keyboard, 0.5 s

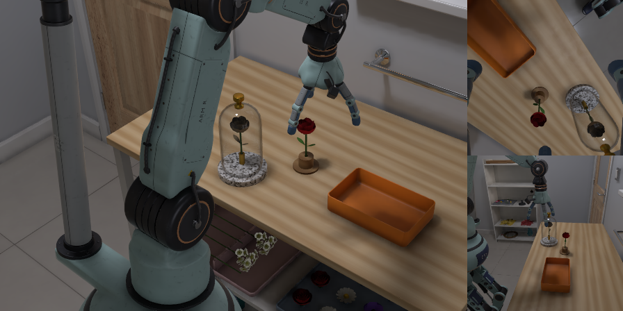R 145 844 1248, -1 100 4, -94 -2 35, 142, tips 0 -82 147, 71 41 147, -71 41 147. Base. Camera 1134, -3 61 79, 100 5 0

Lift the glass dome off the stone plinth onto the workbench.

> a45 r2 w42 i3 q21 l1
